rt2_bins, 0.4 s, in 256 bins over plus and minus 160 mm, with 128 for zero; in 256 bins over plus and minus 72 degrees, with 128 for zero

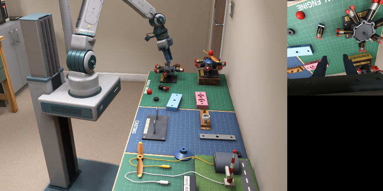R 421 325 969, 32 0 -95, 3 100 1, 40. Base. Camera 692 -1147 1530, -24 85 -47, 96 27 -1

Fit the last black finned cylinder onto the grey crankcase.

0 126 98 123 127 120 102 169 128 128 128
